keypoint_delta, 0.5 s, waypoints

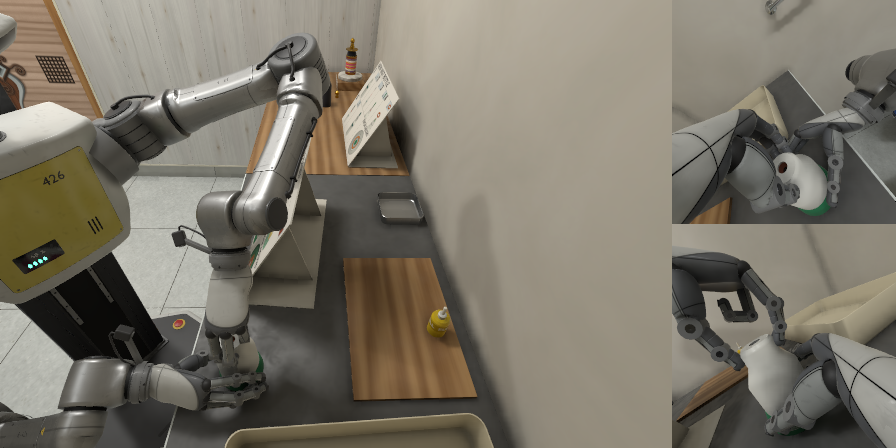R -166 633 305, 65 39 66, 75 -15 -65, 98, tips 12 12 137, 26 123 131, 7 130 132, -14 101 133. L -166 558 301, 0 100 0, -11 0 99, 40, tips 14 -23 134, 26 -78 135, 6 -79 135, -11 -46 60. Camera 668, 3 67 75, 100 -4 0

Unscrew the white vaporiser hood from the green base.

R500504500512497490488502510t504524499i500504497m500500500r500486500 L500499497468500467531501538t500469490i498515496m500517494r500500500
